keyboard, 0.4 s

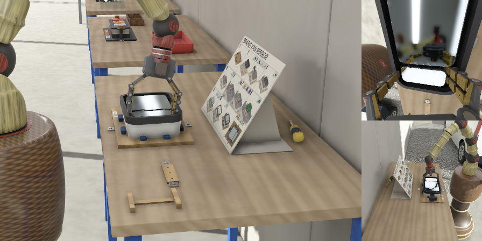R -89 586 1716, -16 96 -23, 96 21 20, 124. Base. Camera 658, 0 33 94, 100 -1 0

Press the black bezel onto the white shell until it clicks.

> d1 r1 s3 k3 q2 l1
